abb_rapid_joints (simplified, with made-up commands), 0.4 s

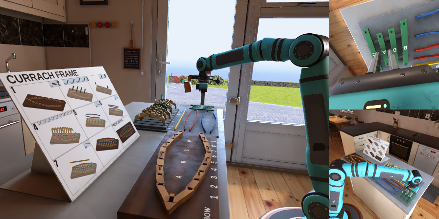R joints 46 11 92 0 77 -43, 551 -503 48, 0 0 -100, 5 100 0, 22. Camera 573 828 309, 15 -96 -23, -99 -16 3
MoveAbsJ [45.9,10.7,92.0,0.3,77.2,-42.9], v10, fine, tool0;
g_MoveTo 22.2;

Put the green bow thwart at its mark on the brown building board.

MoveAbsJ [45.8,11.0,93.3,0.3,75.6,-43.3], v20, fine, tool0;
